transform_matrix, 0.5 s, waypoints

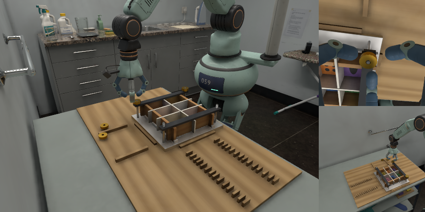R 537 -59 113, 0 0 -100, -60 -80 0, 42, tips 0 -29 132, 25 14 132, -25 14 133. Base. Camera 975 500 446, -64 -61 -46, -69 73 -1
matrix: 0.799 -0.602 0.003 0.537 -0.602 -0.799 -0.002 -0.059 0.004 0.000 -1.000 0.113; gripper: 0.042; thumb: 0.000 -0.029 0.132; index: 0.025 0.014 0.132; middle: -0.025 0.014 0.133
base: 0.000 0.000 0.000

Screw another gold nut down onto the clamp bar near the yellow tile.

matrix: 0.979 0.203 -0.001 0.599 0.203 -0.979 -0.001 -0.087 -0.001 0.001 -1.000 0.099
